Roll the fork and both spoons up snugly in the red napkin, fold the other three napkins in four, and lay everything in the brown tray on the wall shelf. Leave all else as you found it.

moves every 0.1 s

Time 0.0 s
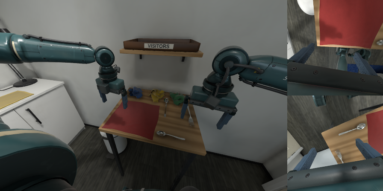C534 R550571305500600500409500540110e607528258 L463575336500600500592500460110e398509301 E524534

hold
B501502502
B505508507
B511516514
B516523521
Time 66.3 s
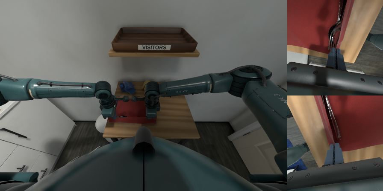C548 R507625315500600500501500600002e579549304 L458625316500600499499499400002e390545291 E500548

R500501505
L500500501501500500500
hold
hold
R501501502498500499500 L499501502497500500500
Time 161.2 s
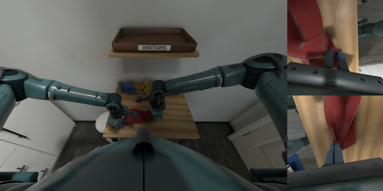C548 R513622314500600500492500600001e582540303 L468634308500600500456500410011e400546298 E500548

hold
L500501500500500500505
hold
hold
L500501500500500500497
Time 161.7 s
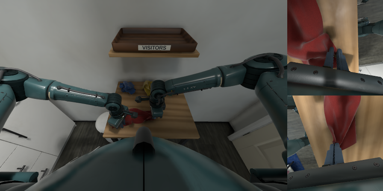C548 R513622314500600500492500600001e582540303 L468634308500600500456500410010e400546298 E500548

hold
hold
hold
L500501500500500500497
hold
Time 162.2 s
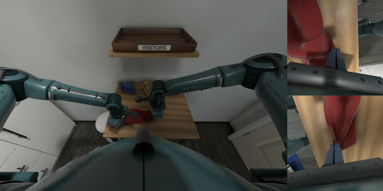C548 R513622314500600500492500600001e582540303 L468634308500600500456500410002e400546298 E500548

hold
hold
R500499501501501500500 L499496501500499500500
R500498502502502500500 L498490501501498500504
R500496503503502500500 L498485502503497500500
R500496504503501500500 L498484502503496500500
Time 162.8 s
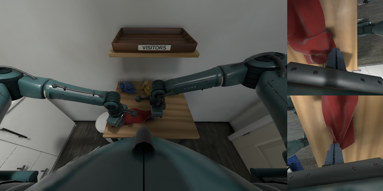C548 R513621315500600503494497600001e582539303 L467630308500600503459503409002e399545297 E500548

R500496504503501500500 L498483502503495500500
R500495504504502500500 L497483502504495500500
R500493505505503500500 L494482505505493500500
R500492507505504500500 L491482507505491499500
R501491509506505501500 L489481511506489498500
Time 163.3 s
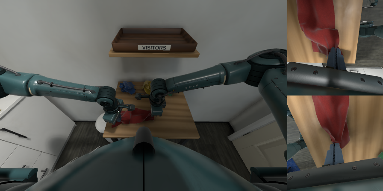C548 R513617318500599511499489599001e582537303 L464621311501599511472511405002e394540294 E500548

R501490510507505501500 L486481514506488498500
R501492511507505501500 L485484515506487499500
R500494512507505501500 L486488517507487499500e489491491
R501497515506506501500 L487493519507487498500
R501499517506507501500 L488496522506487497500
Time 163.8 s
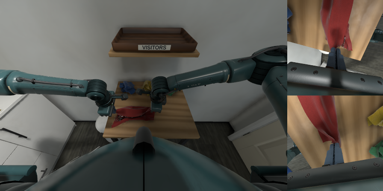C548 R514614324500597523509477597001e583535303 L457614320500597523495523403002e388536289 E500548

R501500520505508502500 L489499524505486496500
R501501520505508502500 L490499526505487496500
R501501519505507502500 L492499523505489497500
R501500514504505501500 L494499517504491498500
R501499508502503501500 L496500509
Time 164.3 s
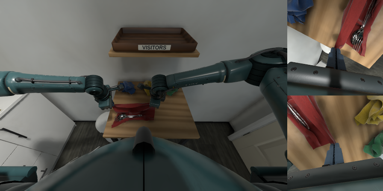C548 R514614333500595530521470593001e583536303 L453613331501595530516530406002e386537287 E500548

hold
hold
L500500500
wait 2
R500500500
R499501503501502500500 L499501503501498500500
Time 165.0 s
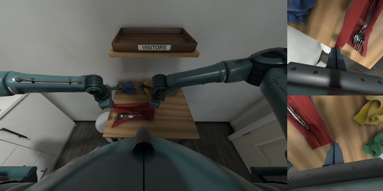C548 R514614333500595531522470593001e583537303 L453613331501595531516530406002e386537287 E500548

R498502508501504501500 L497502509501495499500
R498504512501506502500e495502502 L495504515501493498500
R497505514502508503500e495501502 L494505518501491497500
R497505516502509503500e493504503 L494506519502490497500
R497506516502510503500 L495507520502490497500
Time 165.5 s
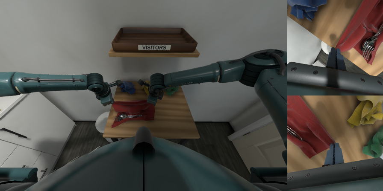C548 R513616340500594533535469588001e581538304 L451616339501594533531531410002e387539288 E500548

R498507517500510502500 L495508520500490497500
R499510517497509502500 L496510519497489497500
R499512517495509502500 L496512520495489498500
R500515517494510503500 L496515520494489498500
R499516516493510503500 L497517519494490498500
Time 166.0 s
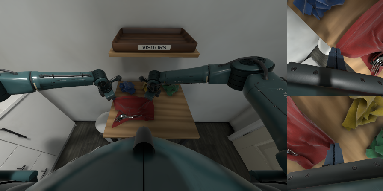C548 R512622349500597526551477583001e576543305 L449622350500597526549523416002e391543292 E500548

R500515515494509502500 L498516516494490497500e516507512
R500515512494509502500 L498515514494491498500
R501514510493508501500 L498514513493492499500
R501514509492507501500 L499514511492493499500
R501512508493507500500 L499513509492493499500
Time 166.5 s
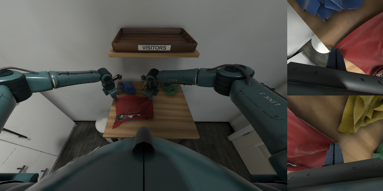C548 R511630355500599514563490577001e569550306 L449630357501599513561510422002e399547297 E500548

R501512506494506500500 L499512507494494500500
R501509504495505500500 L498510506495495500500
R502506503496503500500 L498506504496497500500
L499503502
R501502500
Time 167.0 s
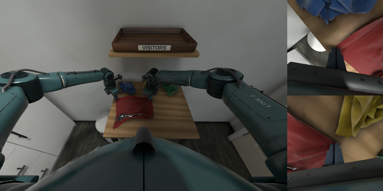C548 R511632357500600507568495573001e564553306 L449633359501600507566504425002e405551300 E500548

hold
hold
R502502499500500500510 L499500500500500501510
R502501499500500500506 L499500500500500501506
R501501500
hold
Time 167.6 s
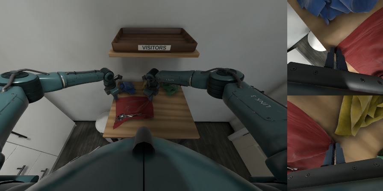C548 R512633357500600507568495573005e565553306 L449633359500600507566505425006e405551300 E500548

R499500500
hold
R500500500500500500506 L500500500500500500507
L501499500
R500500500
